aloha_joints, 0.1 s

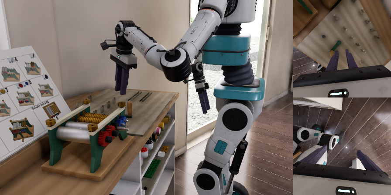R joints 55 57 -124 104 -112 40 -129, 163 -278 616, -30 14 -94, 4 -99 -16, 128. L joints 18 49 -17 118 55 -99 94, 425 300 869, 19 -10 -98, 84 -49 22, 30. Torso joints 388. Base. Camera -108 1269 1175, 38 -88 -30, -92 -39 -2
[0.315, 0.863, -0.302, 2.064, 0.964, -1.726, 1.644, 0.23, 0.956, 0.996, -2.168, 1.815, -1.947, 0.694, -2.244, 1.00, 0.388, 0.000, 0.000, 0.000]

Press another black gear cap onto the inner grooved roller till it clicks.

[0.503, 0.714, -0.532, 1.898, 0.857, -1.824, 1.632, 0.23, 0.956, 0.997, -2.168, 1.816, -1.946, 0.693, -2.245, 1.00, 0.387, 0.000, 0.000, 0.000]
